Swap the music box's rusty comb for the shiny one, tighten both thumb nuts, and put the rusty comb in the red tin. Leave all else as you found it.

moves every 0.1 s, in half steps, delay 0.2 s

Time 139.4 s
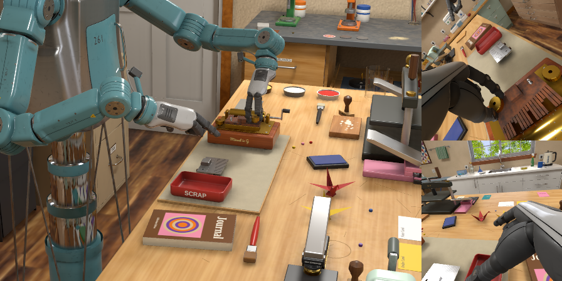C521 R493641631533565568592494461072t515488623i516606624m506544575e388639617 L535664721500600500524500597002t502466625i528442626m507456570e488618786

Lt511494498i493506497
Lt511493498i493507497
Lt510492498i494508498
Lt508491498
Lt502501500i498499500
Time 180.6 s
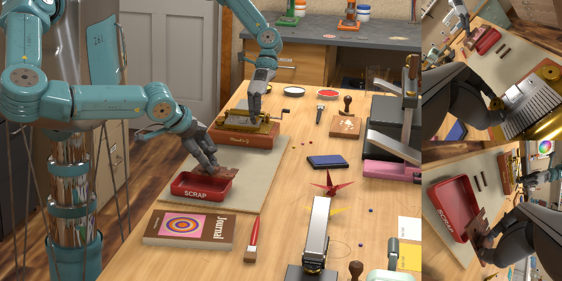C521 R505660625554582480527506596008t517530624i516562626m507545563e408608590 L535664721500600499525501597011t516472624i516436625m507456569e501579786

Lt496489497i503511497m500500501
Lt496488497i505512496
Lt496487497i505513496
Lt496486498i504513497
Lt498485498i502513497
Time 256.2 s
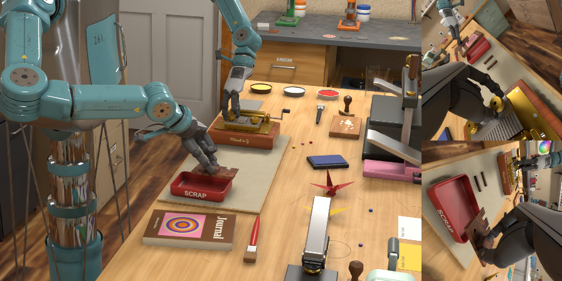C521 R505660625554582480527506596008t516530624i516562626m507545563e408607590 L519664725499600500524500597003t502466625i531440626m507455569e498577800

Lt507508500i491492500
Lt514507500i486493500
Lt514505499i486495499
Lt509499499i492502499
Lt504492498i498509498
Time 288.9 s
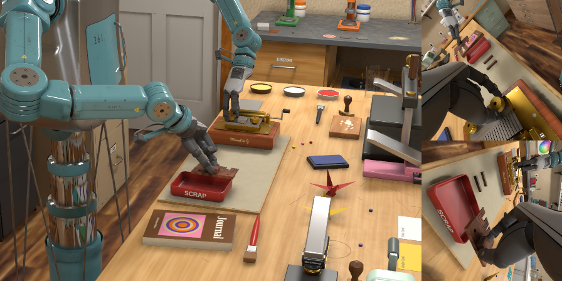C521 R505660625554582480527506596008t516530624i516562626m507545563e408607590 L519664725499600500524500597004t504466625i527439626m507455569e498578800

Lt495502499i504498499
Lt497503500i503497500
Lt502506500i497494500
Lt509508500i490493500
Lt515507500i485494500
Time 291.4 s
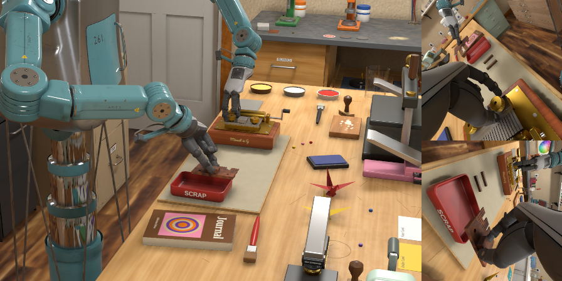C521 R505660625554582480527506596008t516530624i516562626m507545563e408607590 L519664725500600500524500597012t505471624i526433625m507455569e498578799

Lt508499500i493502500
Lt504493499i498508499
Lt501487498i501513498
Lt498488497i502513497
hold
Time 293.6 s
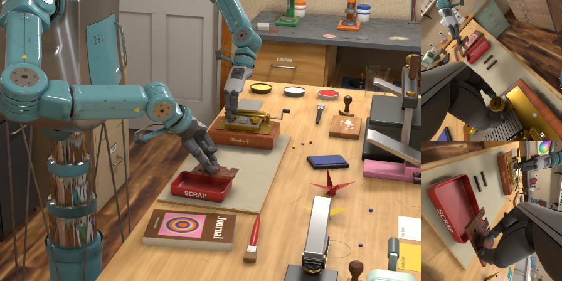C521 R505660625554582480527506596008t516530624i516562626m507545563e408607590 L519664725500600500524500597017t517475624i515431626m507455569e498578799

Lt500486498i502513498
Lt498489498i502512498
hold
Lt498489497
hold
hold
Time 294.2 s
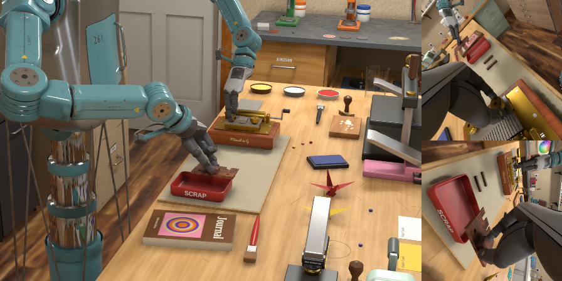C521 R505660625554582480527506596008t516530624i516562626m507545563e408607590 L519664725499600500524500597011t516471624i516435626m507455569e498578799

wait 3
Lt499489497
Lt501491498i501509497
Lt501498499i500502498
Lt501504500i500496500
Lt500504500i500496500
hold
hold
Lt499501500
Lt500499500
Lt499500500m500501502
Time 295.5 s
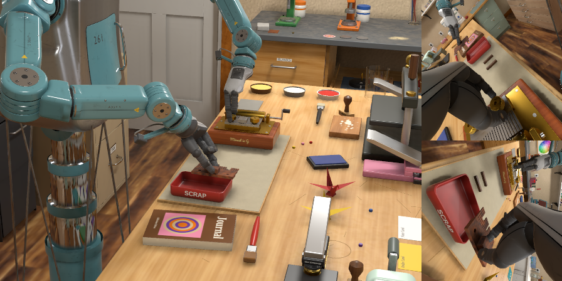C521 R505660625554582480527506596008t516530624i516562626m507545563e408607590 L519664725499600500524500597016t516474624i515430625m507455570e498578799

Lt499501500m499501504
Lm499501505
Lt500496500i500504500
Lt500495500i500505500
Li500505500
Lt500501500
Lt500497499i500504499m500500499
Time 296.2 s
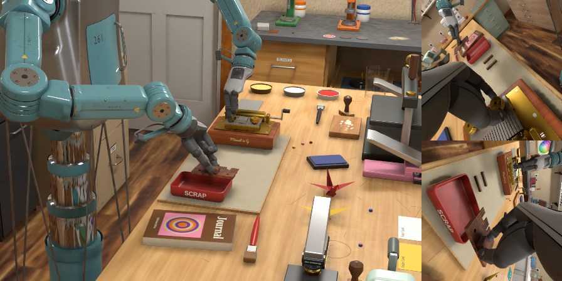C521 R505660625554582480527505596008t516530624i516562626m507545563e408607590 L519664725499600500524500597011t515472624i515434626m506457574e498578799

Lt501492498i501508498m500500497
Lt501489497i501510497
Lm500500497
Li501510497m500500497
Lm500500497
Lm500500497
Lm500500497
hold
Lm500500497
hold
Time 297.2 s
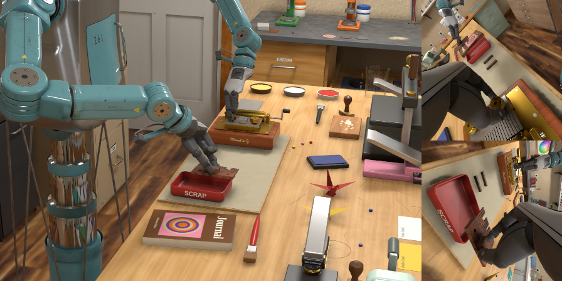C521 R505660625554582480527506596008t516530624i516562626m507545563e408607590 L519664725499600500524500597010t515471624i515435625m506456567e498578799

Lm500500497
hold
hold
Lm500499499
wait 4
Lt501492498i501508498m500500501
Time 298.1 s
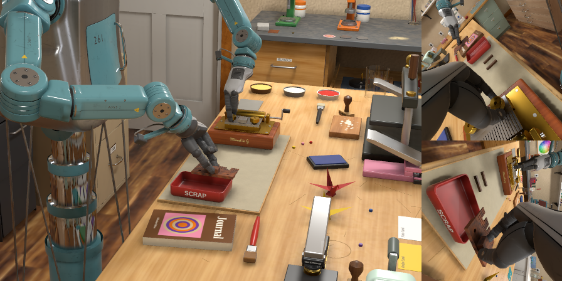C521 R505660625554582480527506596008t516530624i516562626m507545563e408607590 L519664725499600500524500597011t515471624i515435625m506455563e498578799

Lt500502500i500498500m500500502
Lt500505500i500495500m500500503
L500500500
Lt501503500i499498500m500500502
Lt502501500m500500502
hold
Lt501496500i500504500m500500502
Lt500490499i501510499
Lt500485497i502515497
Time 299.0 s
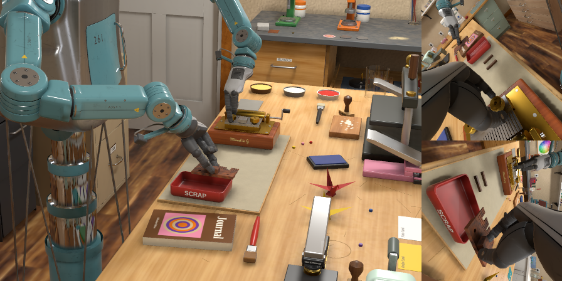C521 R505660625554582480527506596008t516530624i516562626m507545563e408607590 L519664725499600500524500597017t517475624i514430625m506456567e498578799

Lt497487497i502514497m500500501
hold
Lt497488497i503513497
Lt497487497i504513496m500500501
Lt496486497i505513496
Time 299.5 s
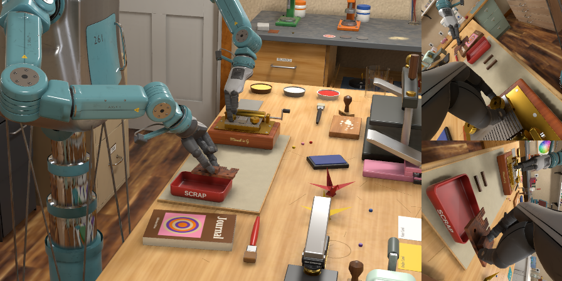C521 R505660625554582480527506596008t516530624i516562626m507545563e408607590 L519664725499600500524500597010t514471624i515435625m506456568e498578799

Lt497485497i505514496
Lt497484497i504514496
Lt499484497i502515496
Lt501484497i500515496
Lt496498500i503503500
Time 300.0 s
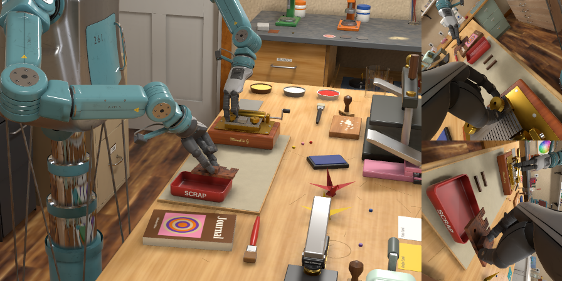C521 R505660625554582480527506596008t516530624i516562626m507545563e408607590 L519664725499600500524500597005t505467624i524438625m506456569e498578799

Lt496501500i504500500
Lt495502500i504498500
Lt499504500i501496500
Lt504507500i494493500
Lt512508500i487492500
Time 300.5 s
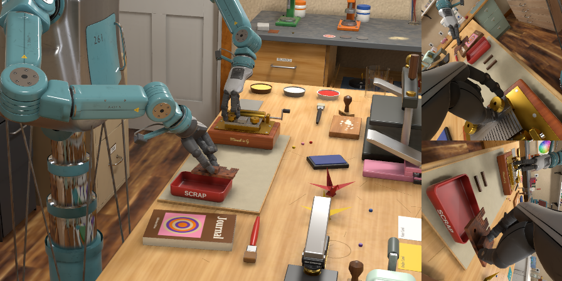C521 R505660625554582480527506596008t516530624i516562626m507545563e408607590 L519664725499600500524500597005t500467624i531439626m506456569e498578799

Lt515506500i485494500
Lt511501499i490500499
Lt506494498i497507498
Lt502487497i501513497
Lt501486497i502514497
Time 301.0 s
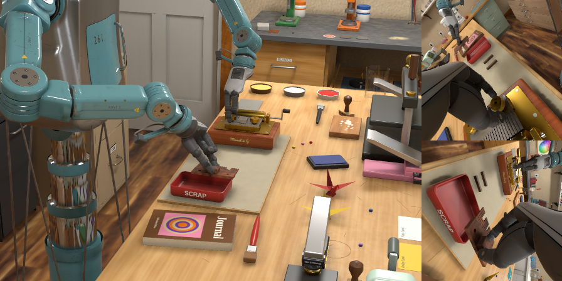C521 R505660625554582480527506596008t516530624i516562626m507545563e408607590 L519664725500600500524500597015t515474624i515431625m506456569e498578799

Lt498488498
Lt497488497
Li503513497
Lt497487497i505513497
Lt497486497i505514496
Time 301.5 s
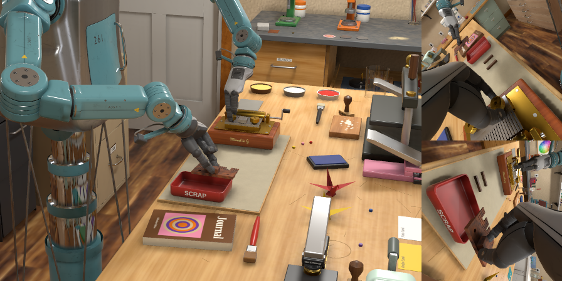C521 R505660625554582480527506596008t516530624i516562626m507545563e408607590 L519664725499600500524500597010t514470624i516435625m506456569e498578799

Lt497485497i504514496
Lt499484497i503515496
Lt500484498
Lt502485498i499514496
Lt496499500i503501500
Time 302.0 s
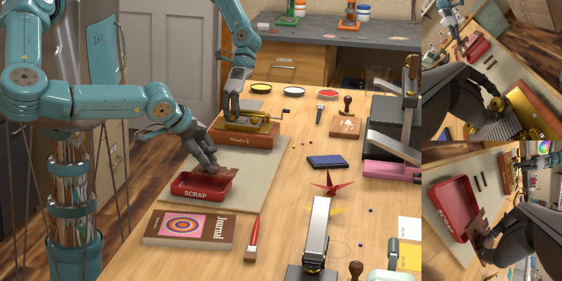C521 R505660625554582480527506596008t516530624i516562626m507545563e408607590 L519664725499600500524500597004t504466624i526439625m506456569e498578799

Lt495502500i505498500
Lt496503500i503497500
Lt501506500i497494500
Lt509508500i489492500
Lt515507500i485494500
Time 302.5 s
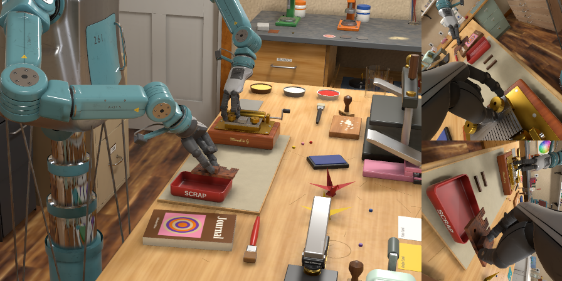C521 R505660625554582480527506596008t516530624i516562626m507545563e408607590 L519664725499600500524500597006t500467624i531438625m506456569e498578799

Lt514503499i488498500
Lt508497498i494504499
Lt503490498i499511498
Lt501486497i502514497
Lt498488497i502513497
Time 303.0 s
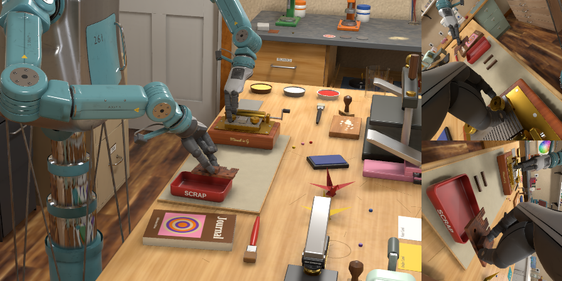C521 R505660625554582480527506596008t516530624i516562626m507545563e408607590 L519664725500600500524500597013t516472623i515433625m506456569e498578799

Lt497488497
Lt497488497i503513497
Lt497487497i504513496
Lt496486497i505513496
Lt496485497i505514496
Lt497484497i504515496
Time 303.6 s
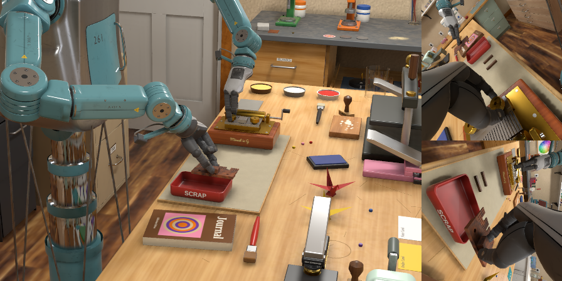C521 R505660625554582480527506596008t516530624i516562626m507545563e408607590 L519664725499600500524500597009t513470624i518435625m506456569e498578799

Lt498484497i502515496
Li499515496
Lt494497500i502502500
Lt494500500i504500500
Lt494501500i504498500
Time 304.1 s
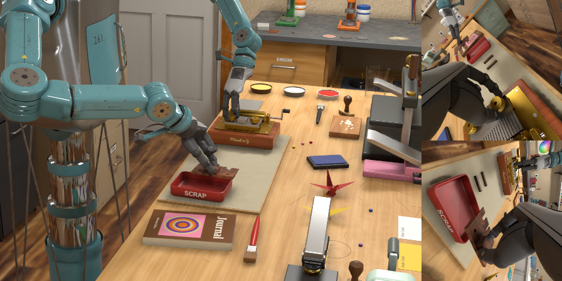C521 R505660625554582480527506596008t516530624i516562626m507545563e408607590 L519664725500600500524500597003t504466624i528439625m506456569e498578799

Lt499504500i500496500
Lt506507499i493493500
Lt513508499i486493500
Lt515506500i486495500
Lt510500499i491501499
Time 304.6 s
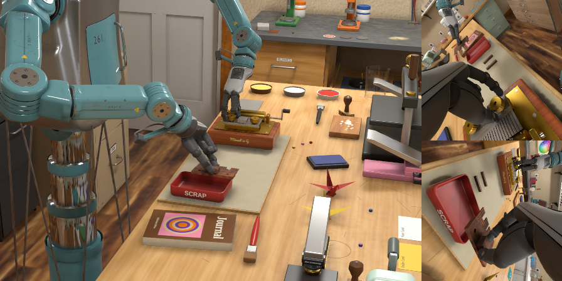C521 R505660625554582480527506596008t516530624i516562626m507545563e408607590 L519664725500600500524500597011t504471624i526434626m506456569e498578799

Lt505492498i497508498
Lt502487497i501513497
Lt498487497i502514497
hold
Lt497488497i502513497
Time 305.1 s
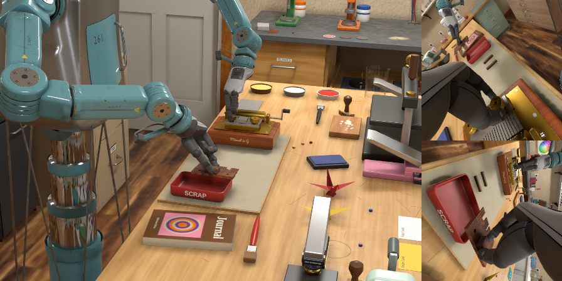C521 R505660625554582480527506596008t516530624i516562626m507545563e408607590 L519664725499600500524500597010t515470623i515435625m506456569e498578799

Lt497487497i504513497
Lt497486497i505513496
Lt496485497i505514496
Lt495485497i504514496
Lt496484497i503515496
Lt497484497i501515496
